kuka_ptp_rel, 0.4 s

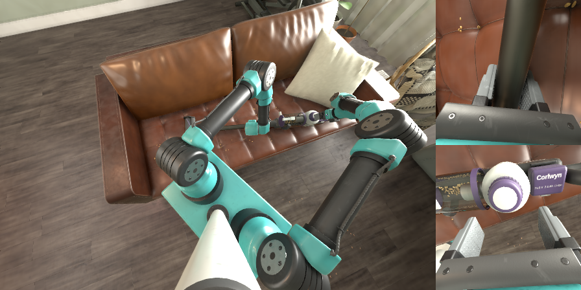R joints -6 76 60 -9 31 138, 828 -94 691, 24 28 -93, 79 -61 2, 83. L joints 5 83 99 31 -50 91, 586 222 495, 60 20 -78, -53 -63 -57, 35. Camera 11 39 1475, 26 25 -93, 69 -72 0

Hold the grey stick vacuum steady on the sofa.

L: PTP_REL {A1 -0.33, A2 0.62, A3 0.18, A4 -0.18, A5 -2.56, A6 -0.21}
L: GRIP(0.0)
